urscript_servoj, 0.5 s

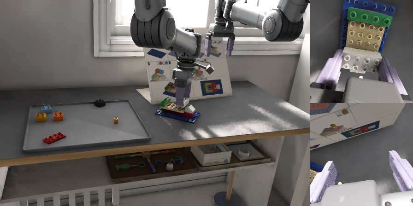R joints 9 0 0 92 0 -101 0, 485 -246 210, 0 0 -100, 0 -100 0, 94. L joints 0 -6 -43 75 23 -78 69, 327 -30 68, 0 0 -100, 75 -66 0, 62. Torso joints 679. Base. Camera -666 417 486, 88 -30 -38, -30 -95 6
servoj([0.1596, 0.0008, -0.0018, 1.5973, 0.0045, -1.7568, -0.0027]) # right
rq_move(0) # right
servoj([0.0014, -0.1073, -0.7580, 1.3046, 0.4074, -1.3665, 1.2070]) # left
rq_move(86) # left
set_torso([0.679])
set_base([0.000, 0.000, 0.0000])

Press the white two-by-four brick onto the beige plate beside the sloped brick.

servoj([-0.0002, -0.1226, -0.7414, 1.2569, 0.3964, -1.3246, 1.2050]) # left
rq_move(113) # left
set_base([0.000, 0.000, 0.0001])
